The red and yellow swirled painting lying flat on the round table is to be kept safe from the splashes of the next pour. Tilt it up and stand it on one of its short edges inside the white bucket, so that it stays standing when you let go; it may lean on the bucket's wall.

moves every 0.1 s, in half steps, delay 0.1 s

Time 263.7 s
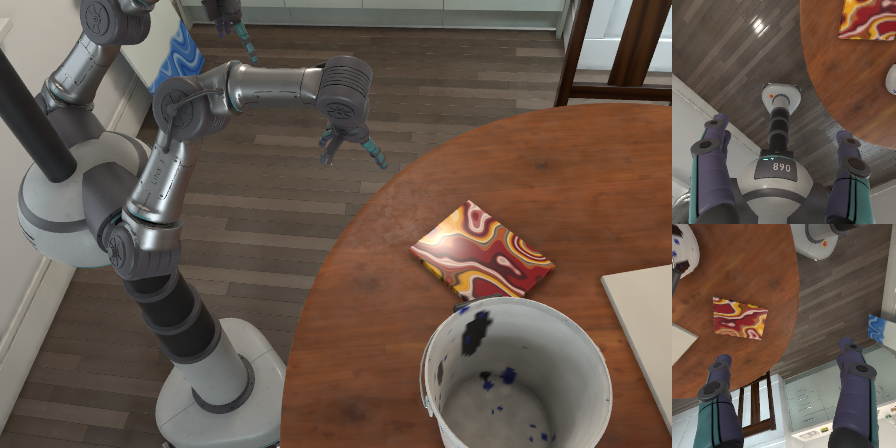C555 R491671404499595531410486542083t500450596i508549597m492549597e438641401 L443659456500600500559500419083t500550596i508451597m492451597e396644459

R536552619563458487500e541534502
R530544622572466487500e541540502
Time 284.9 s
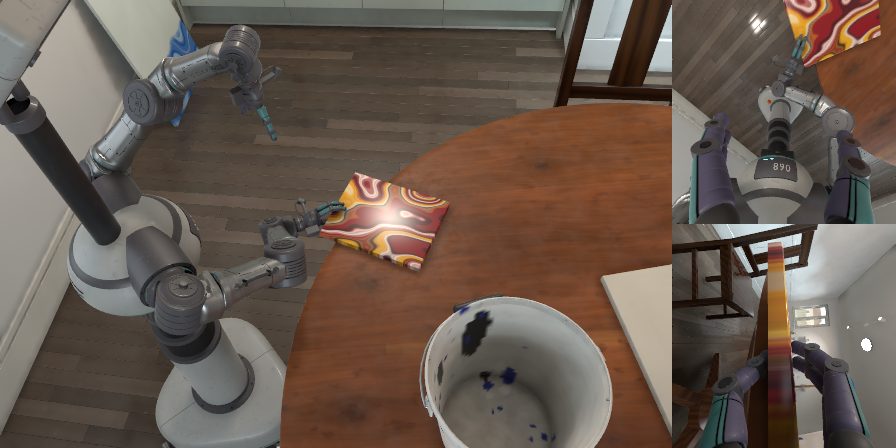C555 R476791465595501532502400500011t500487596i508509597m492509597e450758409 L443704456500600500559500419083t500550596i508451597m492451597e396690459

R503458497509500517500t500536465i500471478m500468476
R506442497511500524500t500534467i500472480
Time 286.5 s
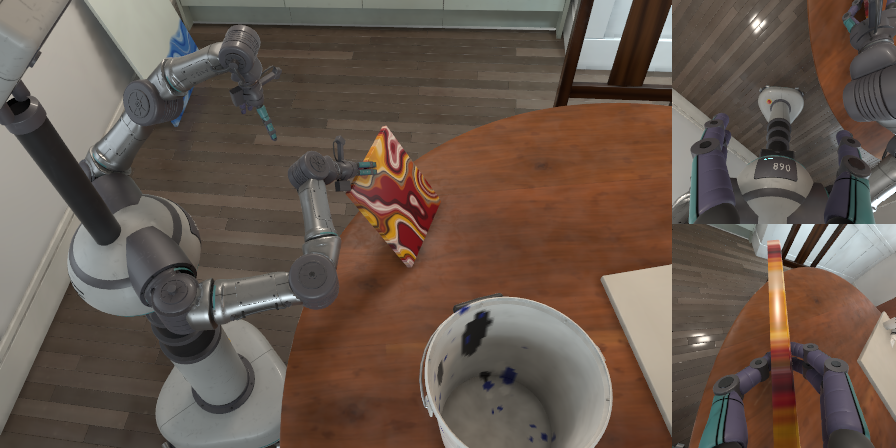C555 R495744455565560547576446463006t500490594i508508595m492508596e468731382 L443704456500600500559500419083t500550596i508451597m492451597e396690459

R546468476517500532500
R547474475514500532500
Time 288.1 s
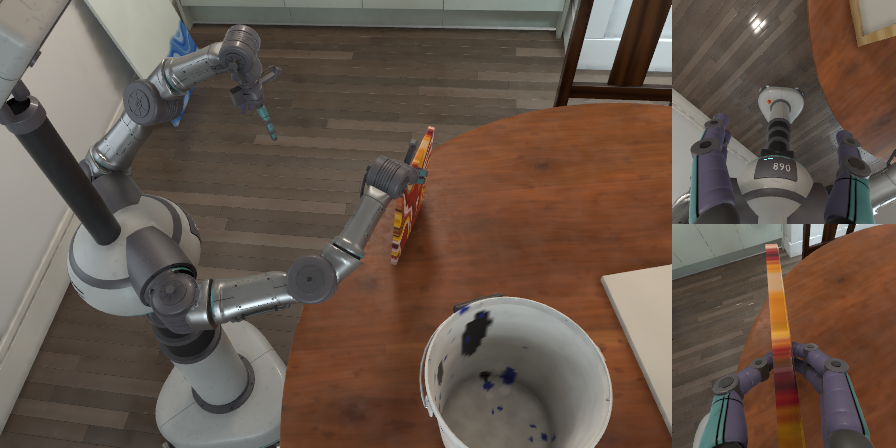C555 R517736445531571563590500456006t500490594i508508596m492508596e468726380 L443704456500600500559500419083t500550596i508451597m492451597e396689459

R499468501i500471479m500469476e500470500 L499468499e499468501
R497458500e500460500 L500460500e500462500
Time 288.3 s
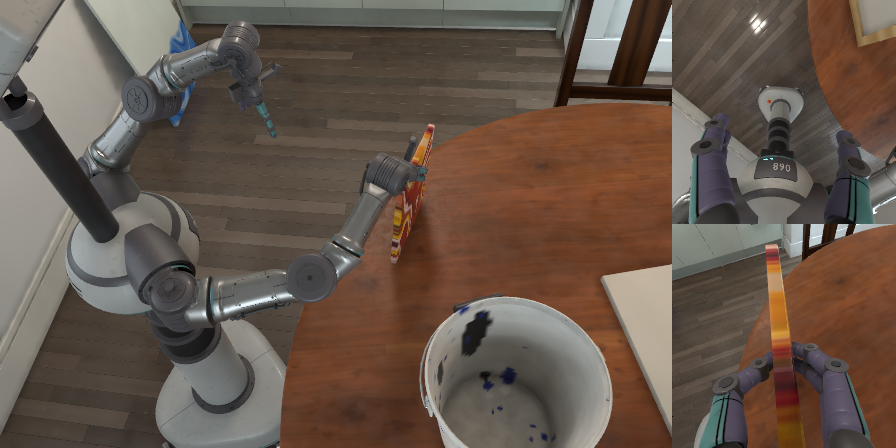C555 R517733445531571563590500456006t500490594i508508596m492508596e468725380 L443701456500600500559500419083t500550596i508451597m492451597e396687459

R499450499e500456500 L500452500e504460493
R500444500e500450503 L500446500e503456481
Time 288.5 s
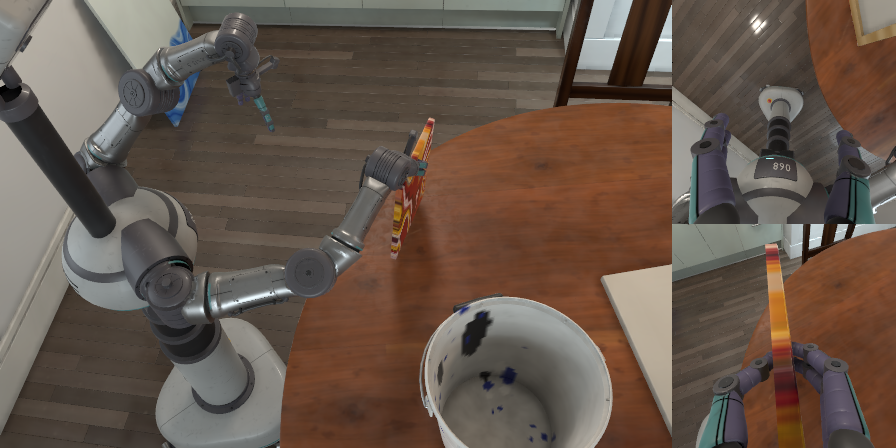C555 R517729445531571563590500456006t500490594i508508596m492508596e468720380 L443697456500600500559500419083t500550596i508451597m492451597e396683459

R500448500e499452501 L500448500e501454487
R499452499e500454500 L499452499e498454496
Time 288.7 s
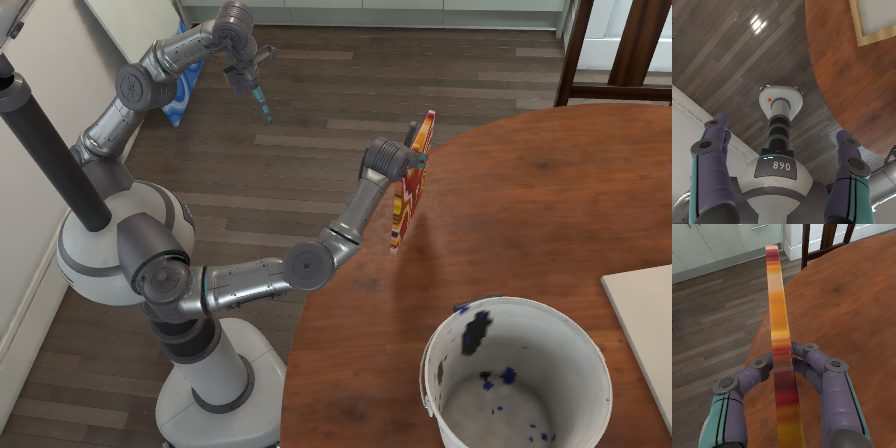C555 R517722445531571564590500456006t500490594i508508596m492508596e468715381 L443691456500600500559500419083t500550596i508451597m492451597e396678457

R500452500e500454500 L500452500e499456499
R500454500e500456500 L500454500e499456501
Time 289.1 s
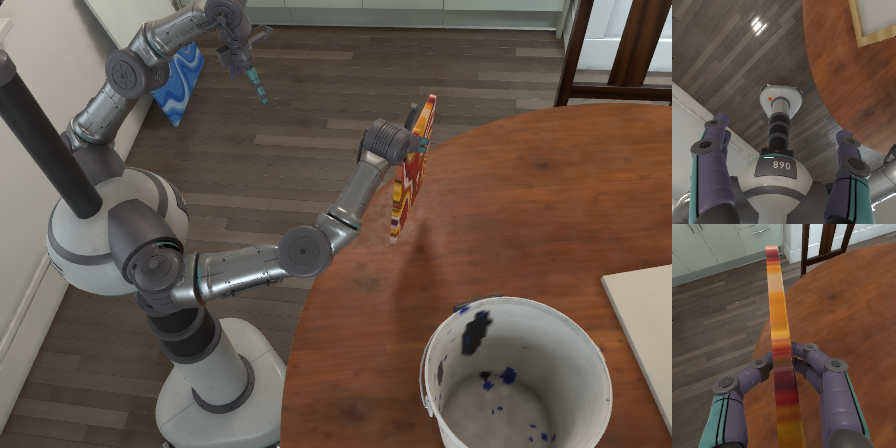C555 R517712445531571564590500456006t500490594i508508596m492508596e468704381 L443681456500600500559500419083t500550596i508451597m492451597e396668456

R500456500e500456500 L500456500e499456501
R500454500e500456500 L500454500e499456501
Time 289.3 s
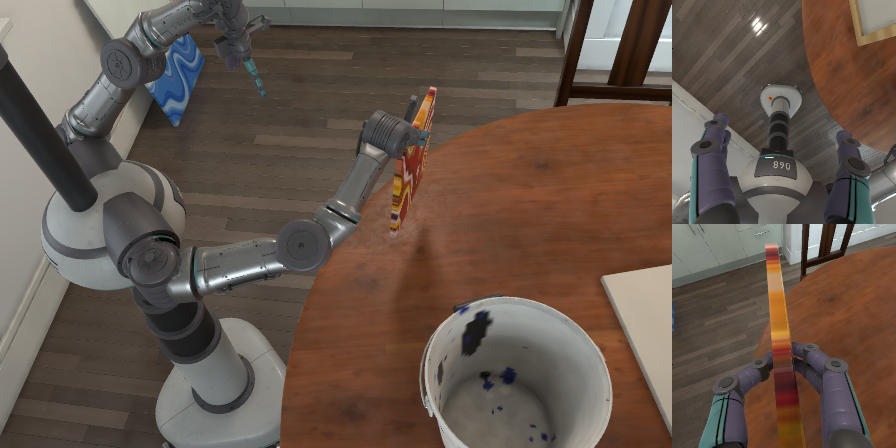C555 R517707445531571563590500456006t500490594i508508596m492508596e468700381 L443676456500600500559500419083t500550596i508451597m492451597e396663457

R499454499e500456500 L500454500e499456501
R499452499t500531473i500471478e500454500 L499452499e499456499
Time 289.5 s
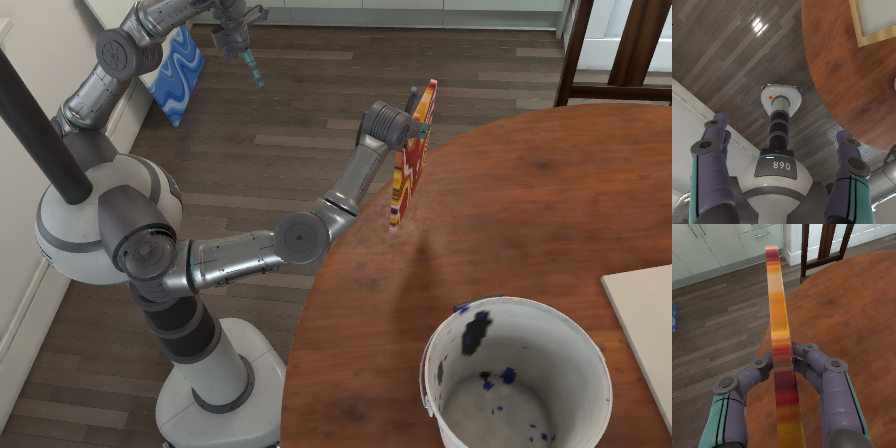C555 R517702445531571563590500456006t500490594i508508596m492508596e468695381 L443671456500600500559500419083t500550596i508451597m492451597e396658457

R500454500e500454500 L499454499e499456501
R500456500e501456499 L500456500e499456504
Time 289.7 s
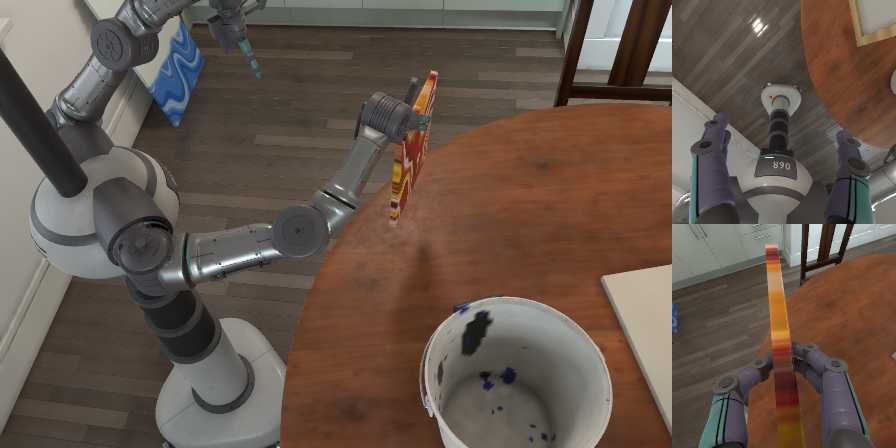C555 R517697445531571563590500456006t500490594i508508596m492508596e468690381 L443666456500600500559500419083t500550596i508451597m492451597e396653457

R497454500e500456497 L499456501e500456503
R497454500e501456499 L500454500e499456501
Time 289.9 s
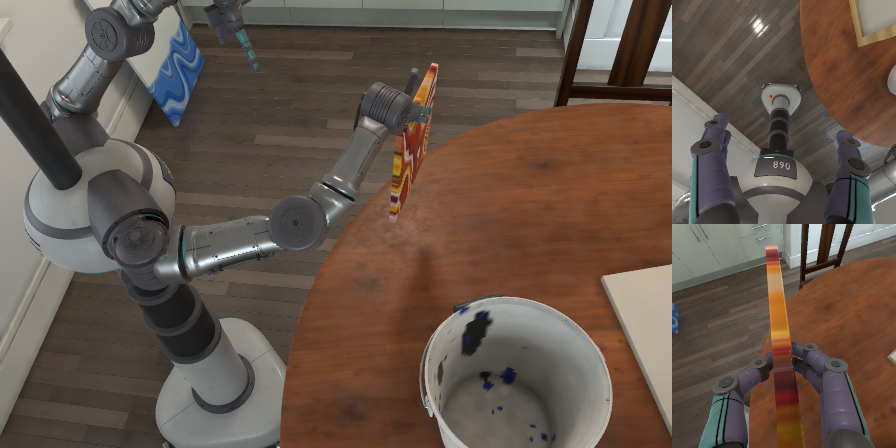C555 R517691445531571563590500456006t500490594i508508596m492508596e468682381 L443660456500600500559500419083t500550596i508451597m492451597e396645457

R499452499e500454500 L499454499e499456499
R500454500e500456500 L499454499e500456500
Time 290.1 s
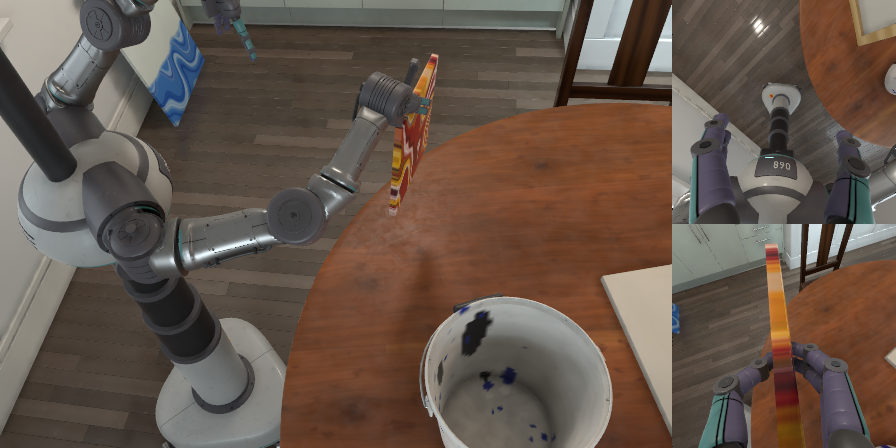C555 R517688445531571563590500456006t500490594i508508596m492508596e468680381 L443656456500600500559500419083t500550596i508451597m492451597e396643457

R500454500e500456500 L500456500e499456501
R500456500e500458497 L500458500e500458506
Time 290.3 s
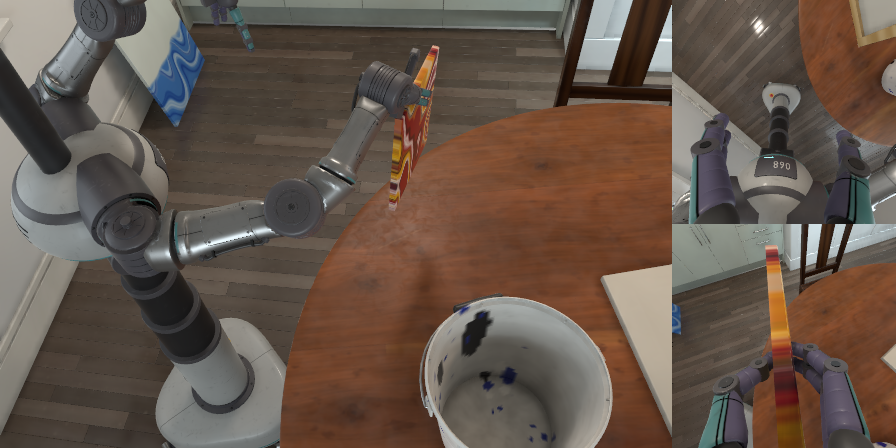C555 R517682445531571563590500456006t500490594i508508596m492508596e468675381 L443651456500600500559500419083t500550596i508451597m492451597e396638457

R499462499e501460496 L500462500e498460514
R499470499e501468496 L499470501e495460517
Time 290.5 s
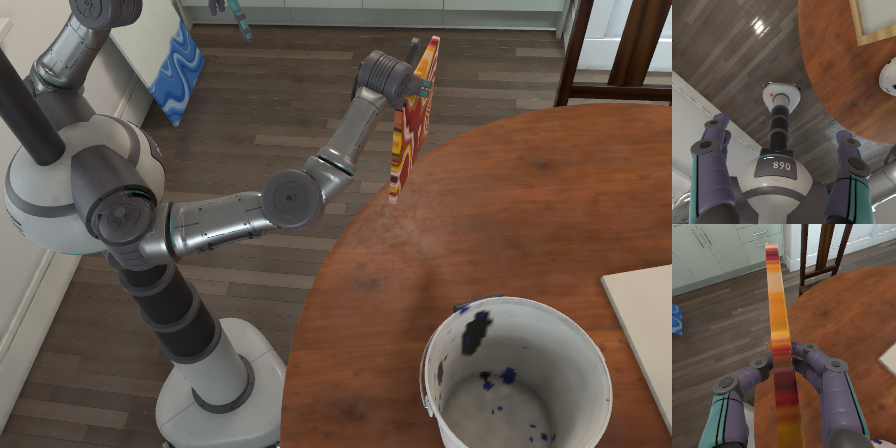C555 R517678445531571564590500456006t500490594i508508596m492508596e468670381 L444646456500600500559500419083t500550596i508451597m492451597e396633457

R500478500e500478497 L497480500e495472509
R500488500 L499488499e499488501
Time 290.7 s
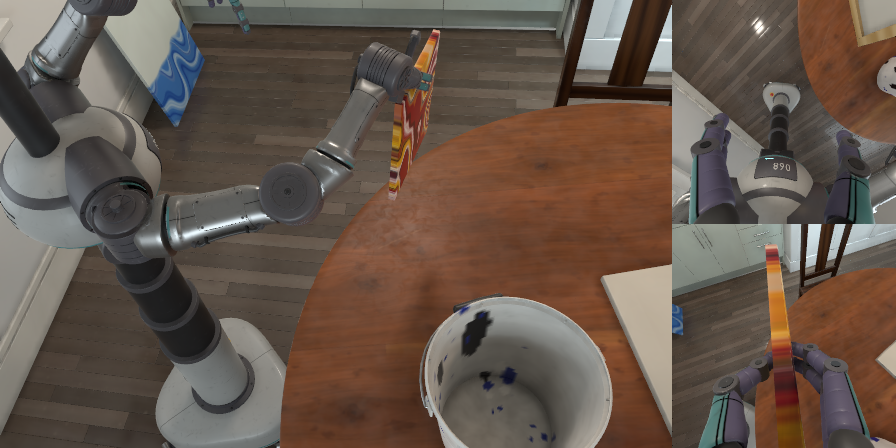C555 R517675445531571563590500456006t500490594i508508596m492508596e468666380 L444643456500600500559500419083t500550596i508451597m492451597e396628459

L499496499e501498499
hold
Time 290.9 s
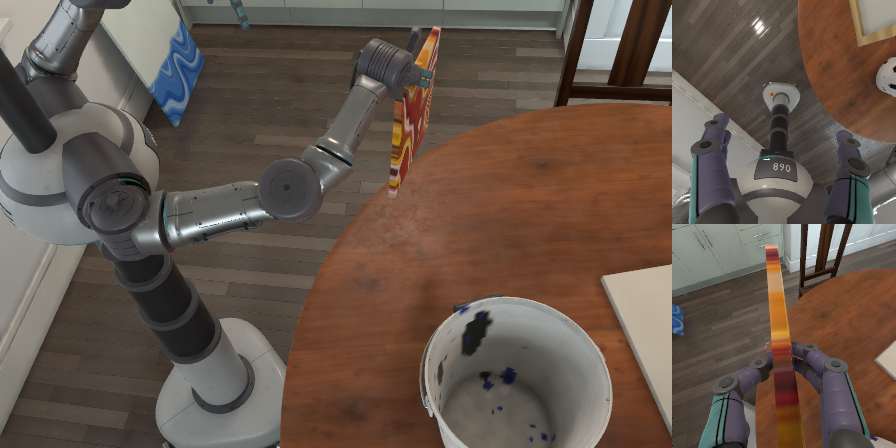C555 R517673445531571563590500456006t500490594i508508596m492508596e468665380 L443642456500600500559500419083t500550596i508451597m492451597e395627460

R497496500
hold
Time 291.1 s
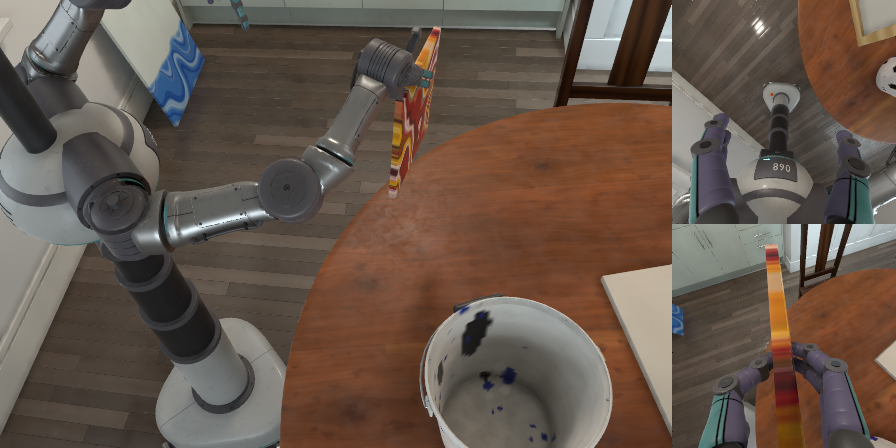C555 R517674445531571563590500456006t500490594i508508596m492508596e468665380 L444642456500600500559500419083t500550596i508451597m492451597e395627459

hold
R501496493500502500500
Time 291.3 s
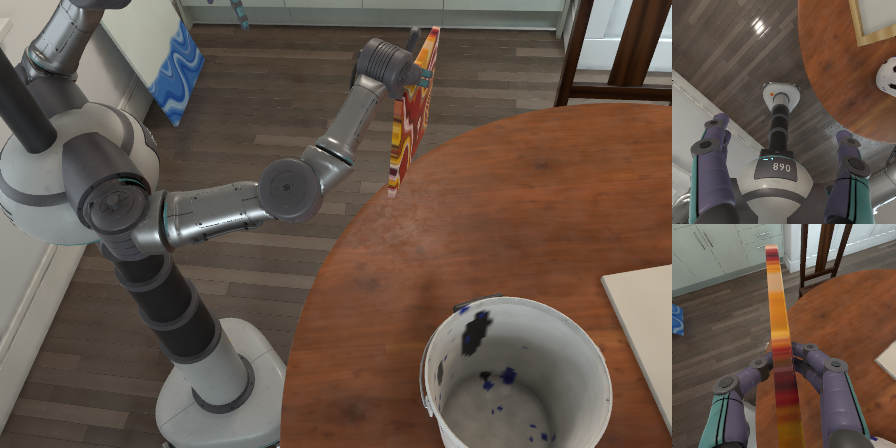C555 R517673445531571563590500456006t500490594i508508596m492508596e468665380 L443642456500600500559500419083t500550596i508451597m492451597e395627459

R503492484500506500500
R504486471501510499500
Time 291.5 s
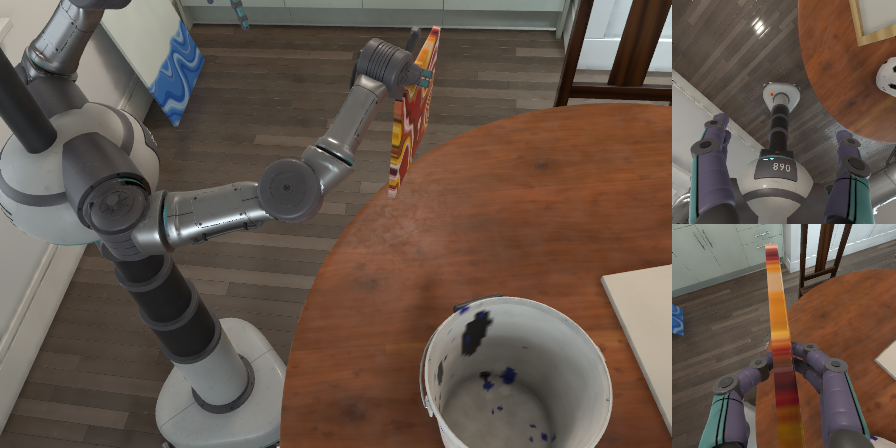C555 R517673444532571563589500455006t500490594i508508596m492508596e468665379 L443642456500600500559500419083t500550596i508451597m492451597e395627459

R505482459501514499500
R510480441500520500500
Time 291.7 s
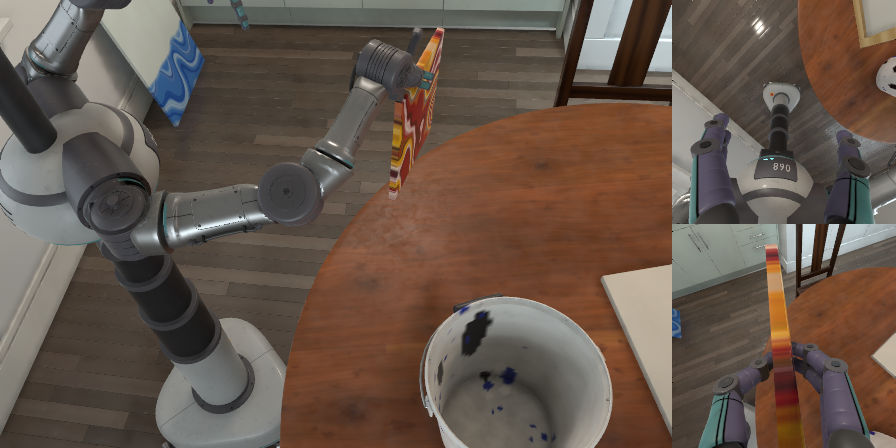C555 R518672441534570562588499453006t500490594i508508596m492507596e469665377 L443642456500600500559500419083t500550596i508451597m492451597e395627459

R513480429500524500500
R516478417500528500500i500471477m500469475
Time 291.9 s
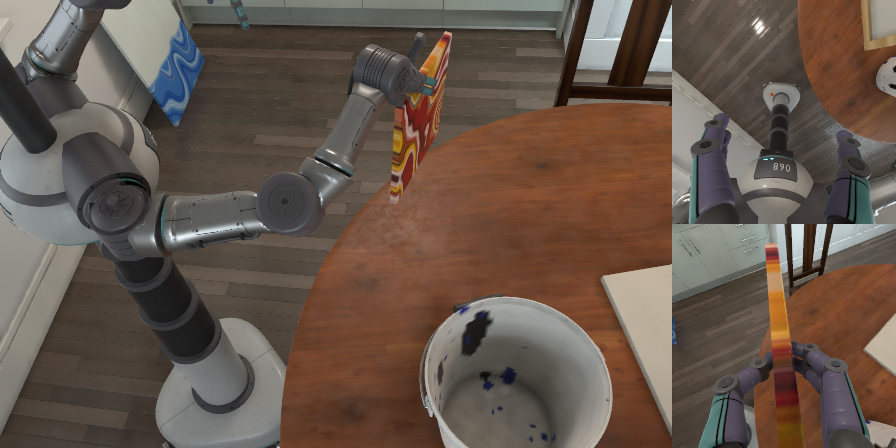C555 R519669433540570559583499444006t500490594i508508596m492508596e468664370 L443642456500600500559500419083t500550596i508451597m492451597e395627459

R517478407500532500500
R519480401501532499500
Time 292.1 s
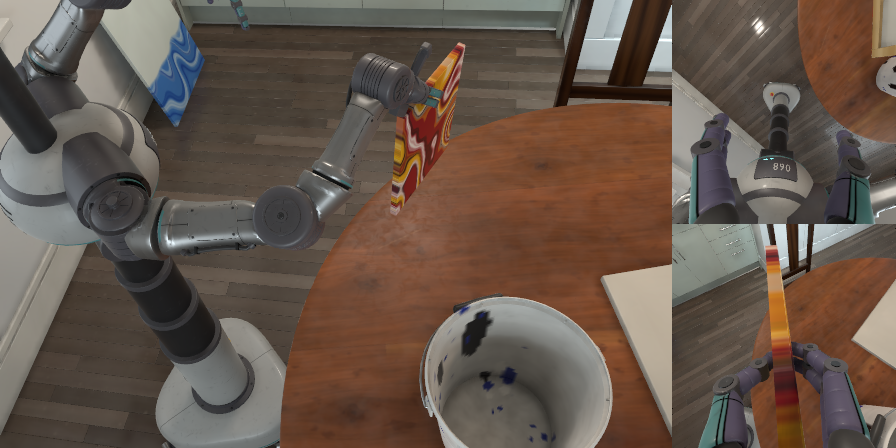C555 R521668426545570555578499438006t500490594i508508596m492507596e468664366 L443642456500600500559500419083t500550596i508451597m492451597e395627459

R521484400501532499500
R519486401501534499500
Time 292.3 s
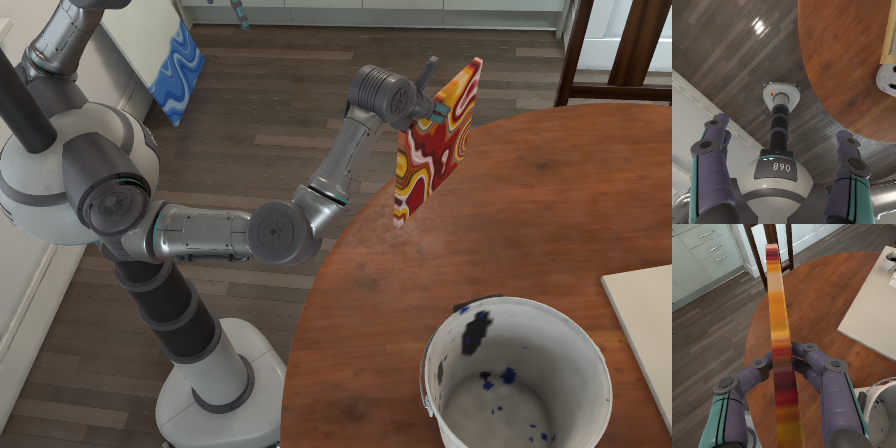C555 R523666415551570550570499428006t500490594i508508596m492507596e467663360 L443642456500600500559500419083t500550596i508451597m492451597e395627459

R519486401501534499500e487504458
R521488400500532500500
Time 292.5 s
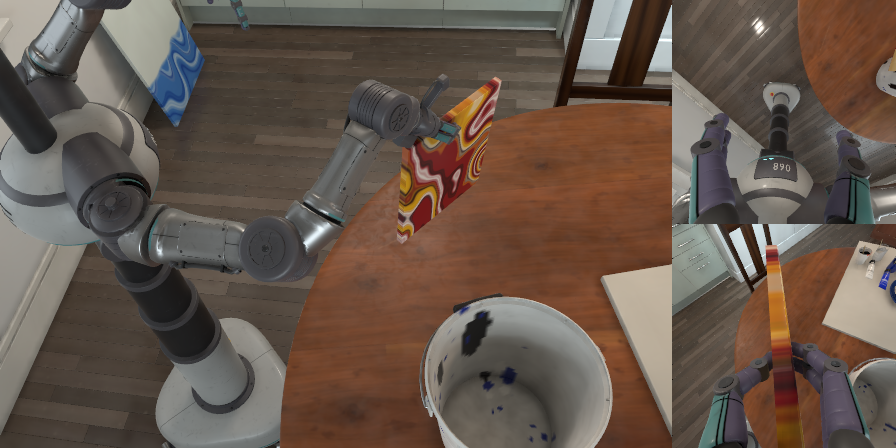C555 R525664404558569543560500420006t500490594i508508596m492507596e465663354 L443642456500600500559500419083t500550596i508451597m492451597e395627459

R519492401500532500500
R519492401500534500500
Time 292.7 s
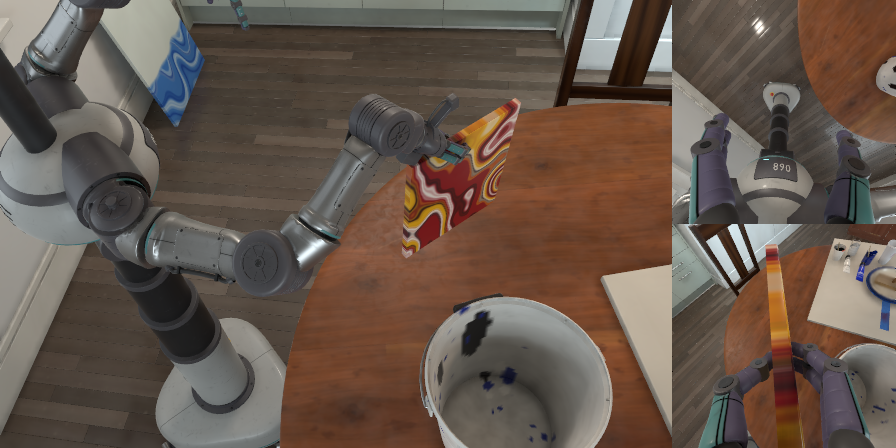C555 R529663390564569534547500412006t500490594i508508596m492507596e463663348 L443642456500600500559500419083t500550596i508451597m492451597e395627460

R521492400500534497500
R522494401500532497500
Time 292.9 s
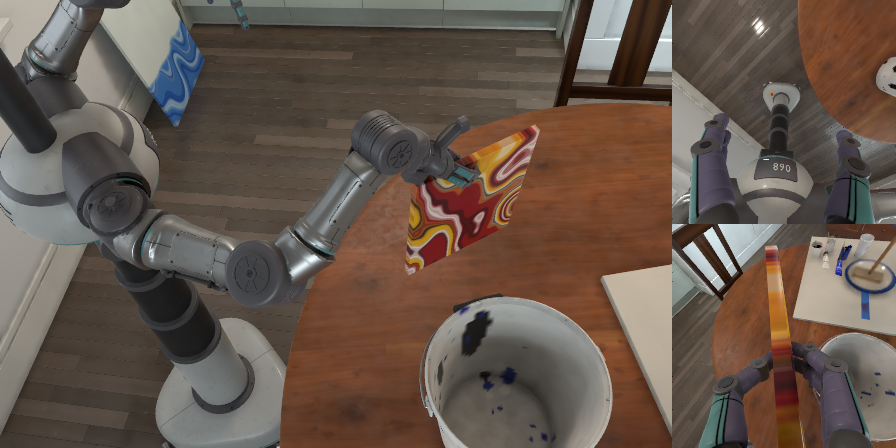C555 R531662379568569525535500406006t500490594i508508596m492507596e461663345 L443642456500600500559500419083t500550596i508451597m492451597e395627460

R521496403500532500500
R521496403500532500500
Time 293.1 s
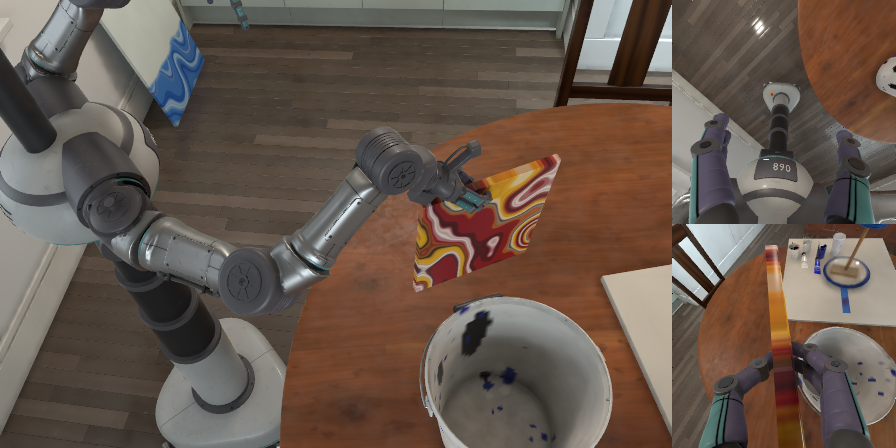C555 R534662368571569517523500403006t500490594i508508596m492508596e460663343 L443642456500600500559500419083t500550596i508451597m492451597e395627460

R519496404501532499500
R517498410501530499500
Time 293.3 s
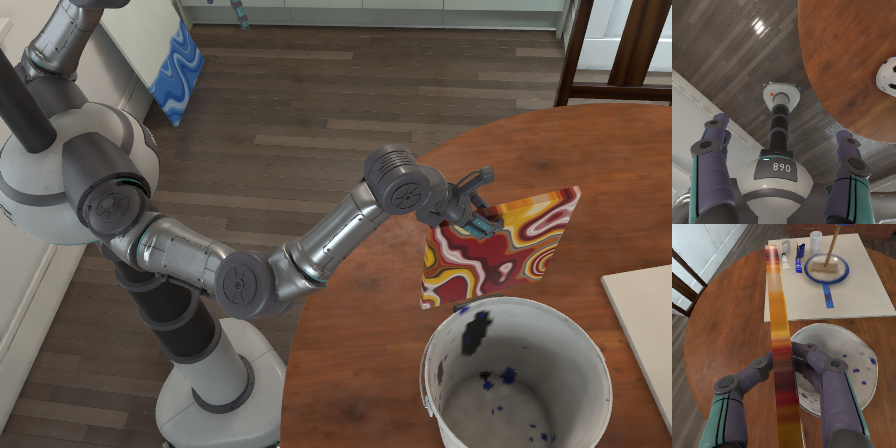C555 R536662357572569508511500401006t500490594i508508596m492508596e459662342 L443642456500600500559500419083t500550596i508451597m492451597e395627460

R516498420499528499500t500531474i500471476
R514498434499522499500
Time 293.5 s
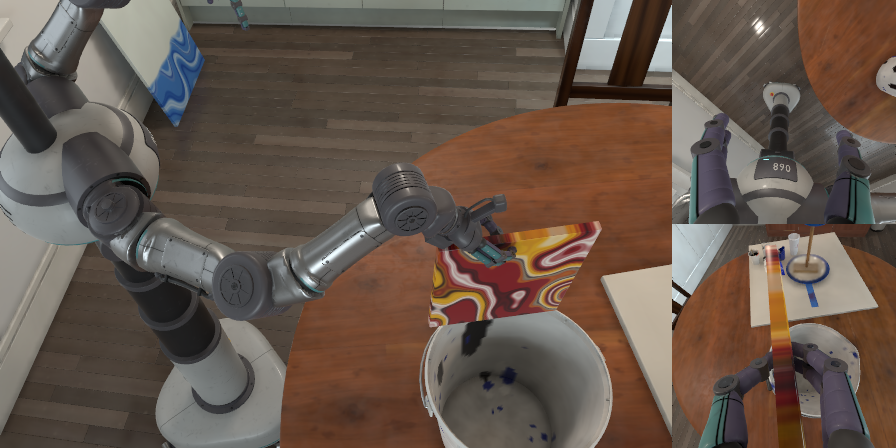C555 R537662349573568502502500400006t500490594i508508596m492507596e459661342 L443642456500600500559500419083t500550596i508451597m492451597e395627460

R510496447500518500500
R509496460501514499500
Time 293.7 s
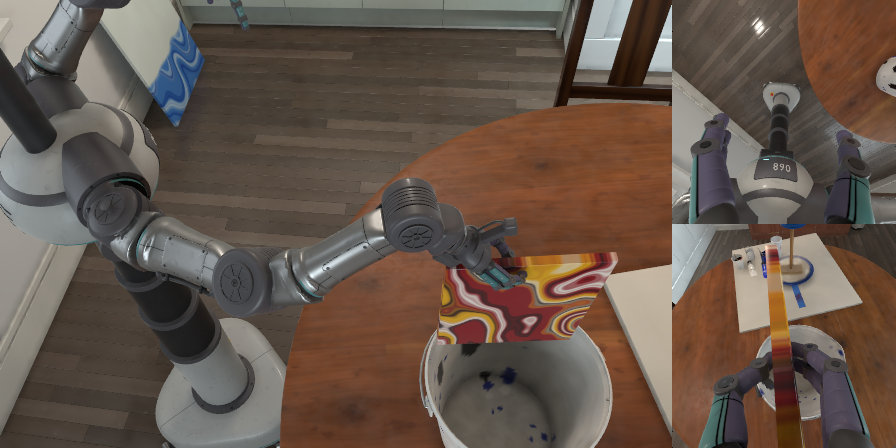C555 R539662341573568495494500400006t500490594i508508596m492507596e459660343 L443642456500600500559500419083t500550596i508451597m492451597e395627460

R506498473501510499500
R502498486500506500500
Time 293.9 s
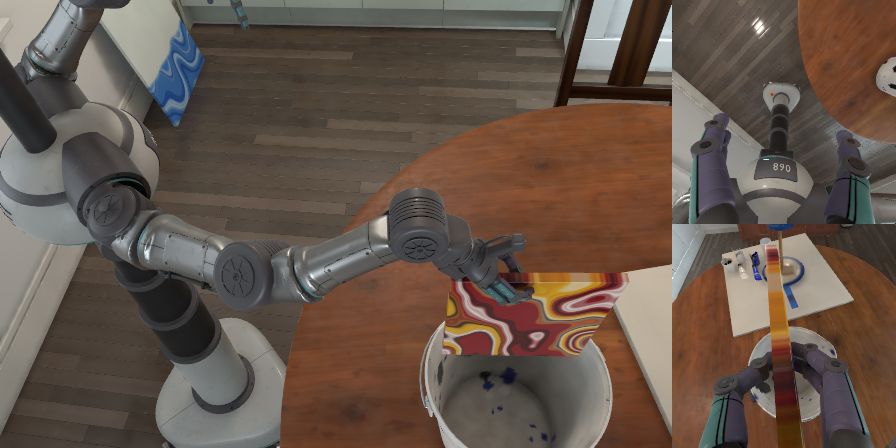C555 R540662336573568491488501401006t500490594i508508596m492507596e460659345 L443642456500600500559500419083t500550596i508451597m492451597e395627460

R501498493
hold
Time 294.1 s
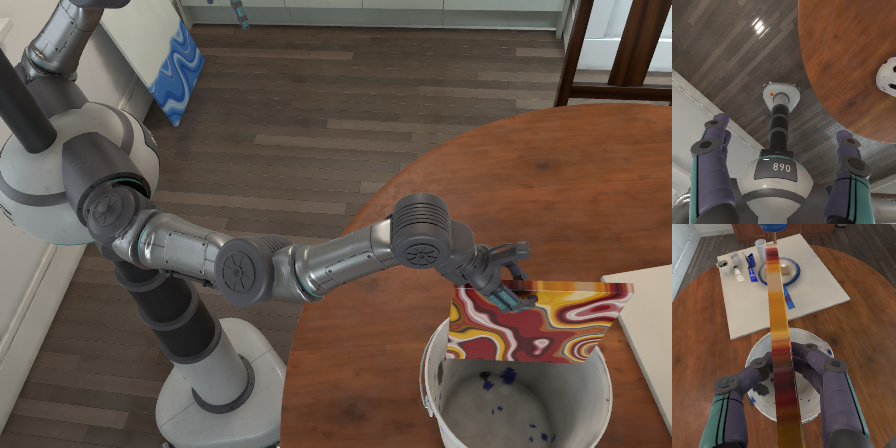C555 R541662335572568490485501401006t500490594i508508596m492507596e460658345 L443642456500600500559500419083t500550596i508451597m492451597e395627460

R499498501
hold
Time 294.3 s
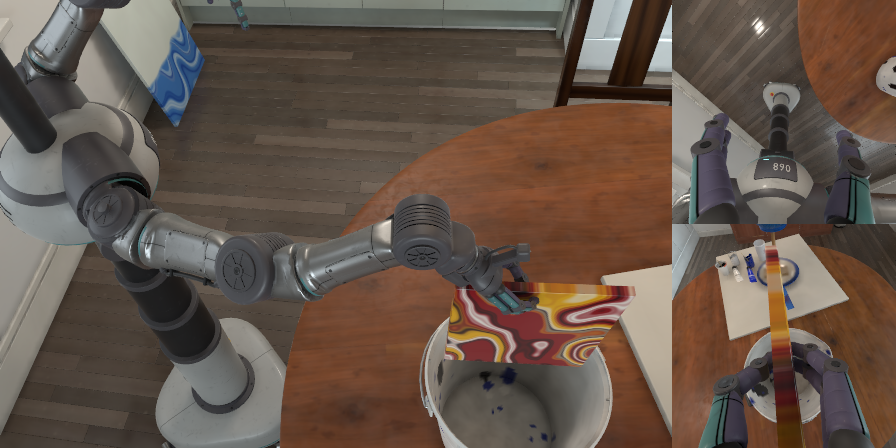C555 R541662334572568489485500401006t500490594i508508596m492507596e461658346 L443642456500600500559500419083t500550596i508451597m492451597e395627460

hold
hold
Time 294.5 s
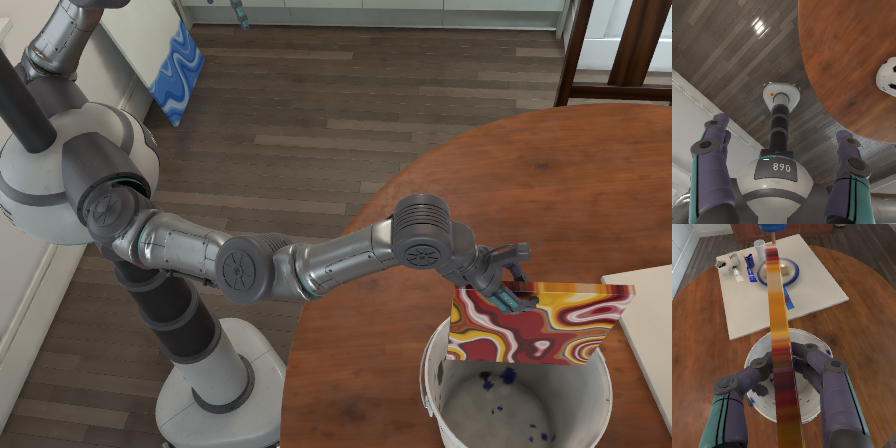C555 R541662334572568489485500401006t500490594i508508596m492507596e461658346 L443642456500600500559500419083t500550596i508451597m492451597e395627460

hold
R497496500
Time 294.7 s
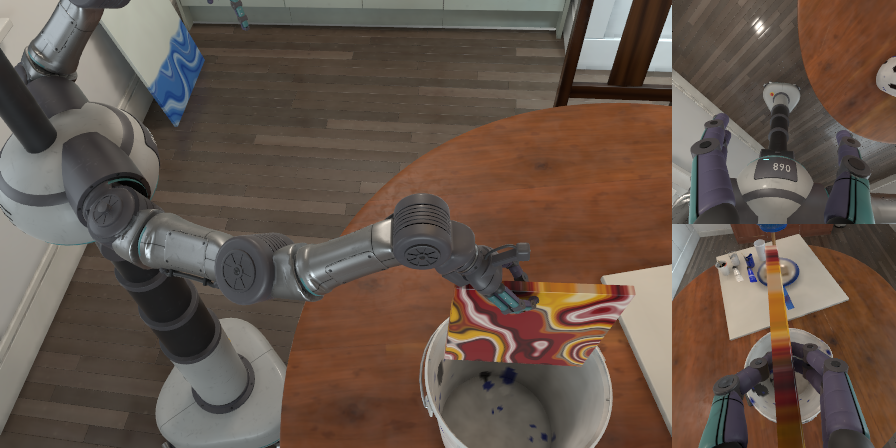C555 R541662334572568489485500401006t500490594i508508596m492507596e461658346 L443642456500600500559500419083t500550596i508451597m492451597e395627460

hold
hold
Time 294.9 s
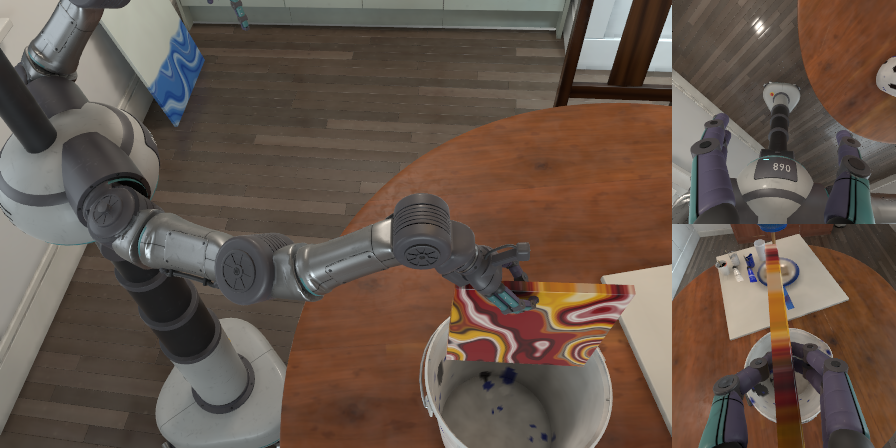C555 R541662334572568490485500401006t500490594i508508596m492507596e461658346 L443642456500600500559500419083t500550596i508451597m492451597e395627460

R499500501
R499512501
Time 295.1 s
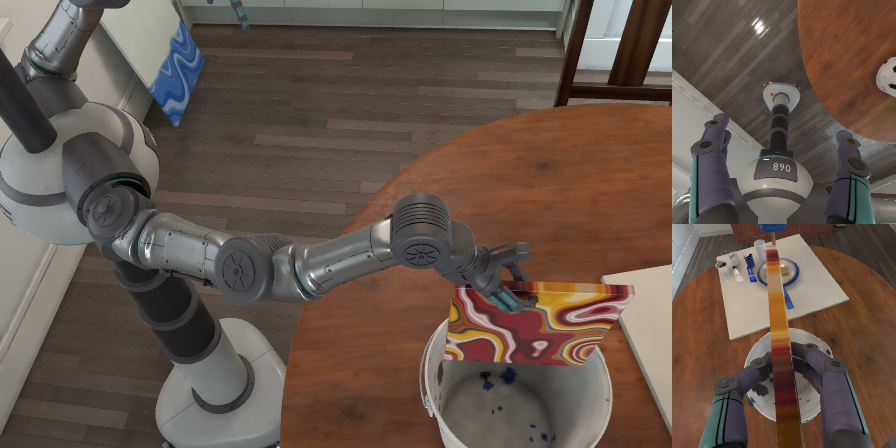C555 R541662334572568490485500401006t500490594i508508596m492507596e460658346 L443642456500600500559500419083t500550596i508451597m492451597e395627460

R500528500
R501550499
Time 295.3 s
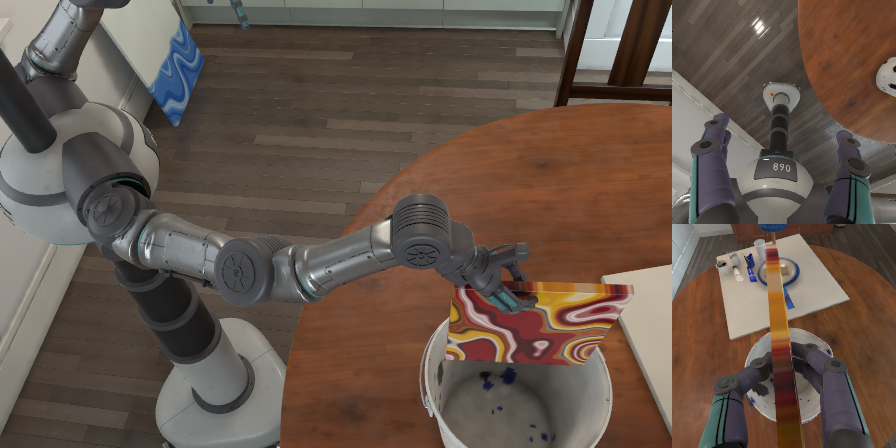C555 R541663335572568490485501401006t500490594i508508596m492507596e460659345 L443642456500600500559500419083t500550596i508451597m492451597e395627460

R503572500
R501588501
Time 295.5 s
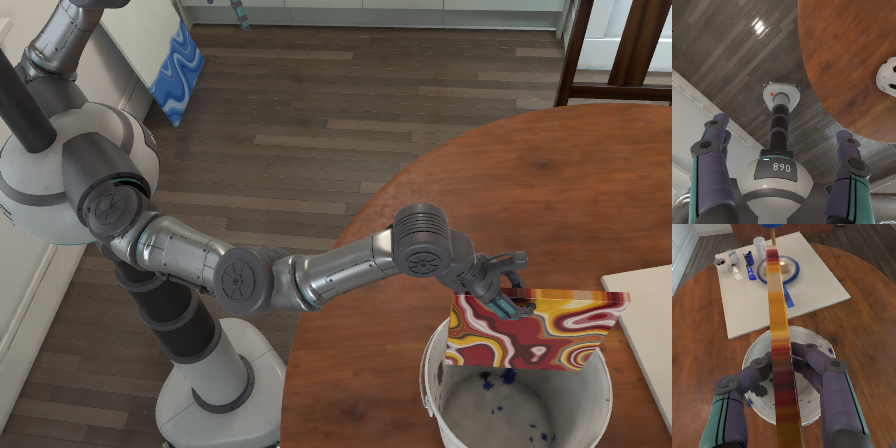C555 R541670334572568489485500401006t500490594i508508596m492507596e458664340 L443642456500600500559500419083t500550596i508451597m492451597e395627460

R500596500
R500600500
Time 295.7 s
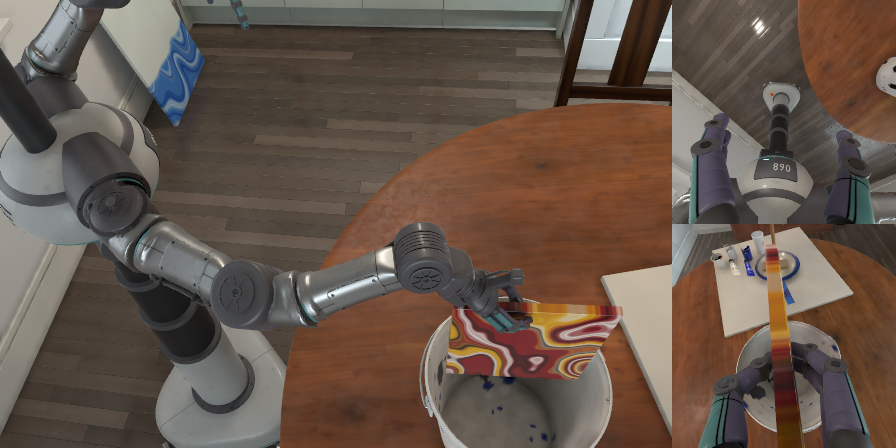C555 R541681335572568489485500401006t500490594i508508596m492507596e456667337 L443642456500600500559500419083t500550596i508451597m492451597e395627460

R500602500
R499600501
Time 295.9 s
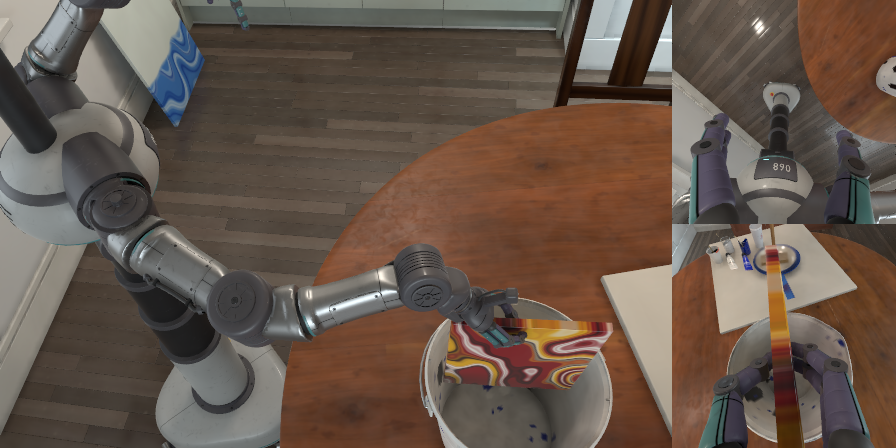C555 R542689335572568489485500401006t500490594i508508596m492507596e456669336 L443642456500600500559500419083t500550596i508451597m492451597e395627460

R497600500
R499596499e505532510
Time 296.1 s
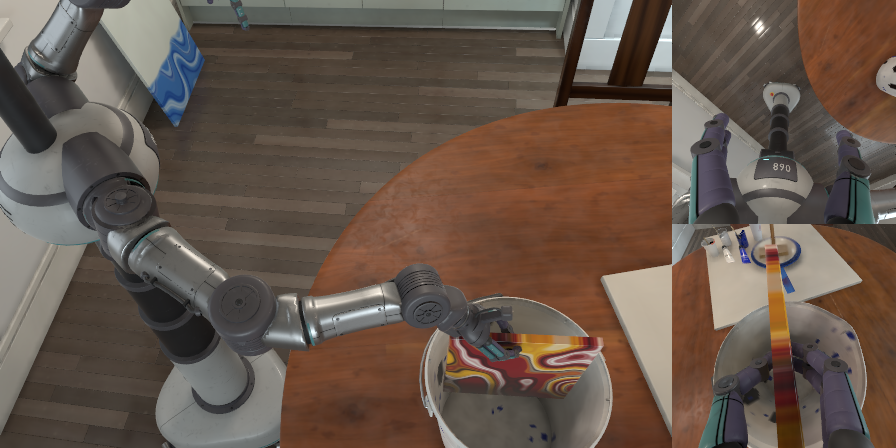C555 R542701335572568489485500401006t500490594i508508596m492507596e455671336 L443642456500600500559500419083t500550596i508451597m492451597e395627460

R500588500
R499578501t500531475m500469473
